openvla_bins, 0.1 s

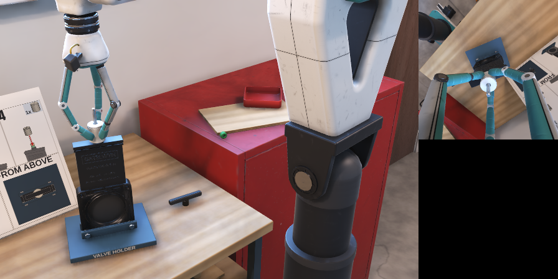R -224 -15 974, 1 89 46, -84 -24 49, 23, tips 0 -16 198, 14 -1 198, -18 17 199. Camera 691, -1 -89 -46

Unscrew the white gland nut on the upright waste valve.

128 128 128 128 101 114 13 128 126 129 129 130 129 126 128 129
